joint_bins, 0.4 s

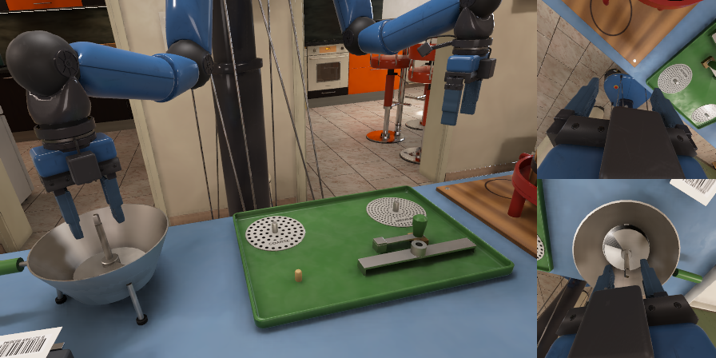R joints 62 11 94 0 -104 -60, 276 -588 139, 0 0 -100, -4 -100 0, 48. L joints -14 18 92 0 -109 14, 523 106 181, 0 0 -100, 0 -100 0, 94. Torso joints 805. Base. Camera 776 -680 393, -68 60 -43, 68 73 -7

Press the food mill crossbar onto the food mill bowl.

108 126 169 128 96 155 131 128 128 127 128 128 128 255 128 128 128 128
